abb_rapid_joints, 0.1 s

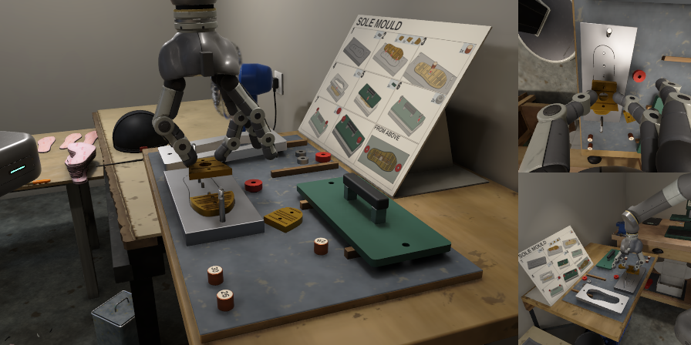R joints -13 13 3 111 -20 67 -39, 515 122 103, 0 -1 -100, 80 60 -1, 26, tips 0 -25 176, 30 95 176, 0 25 179, -30 95 176. Torso joints 688. Base. Camera 821 -501 332, -31 88 -36, 95 32 -3
MoveAbsJ [-12.9,12.5,2.7,110.8,-19.6,66.8,-39.1], vmax, fine, tool0;
g_MoveTo 26.2;
Set_thumb [0.0,-24.7,176.0];
Set_index [30.3,95.0,176.4];
Set_middle [0.0,24.7,178.7];
Set_ring [-30.3,95.0,176.0];
Set_torso [687.9];
Set_base [0.0,0.0,0.0];

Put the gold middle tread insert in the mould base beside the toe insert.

MoveAbsJ [-12.9,13.5,3.3,112.9,-18.0,63.4,-39.2], vmax, fine, tool0;
g_MoveTo 11.3;
Set_thumb [0.0,-7.6,169.1];
Set_index [30.3,95.1,175.9];
Set_middle [0.0,-3.9,166.7];
Set_ring [-30.3,94.9,176.1];
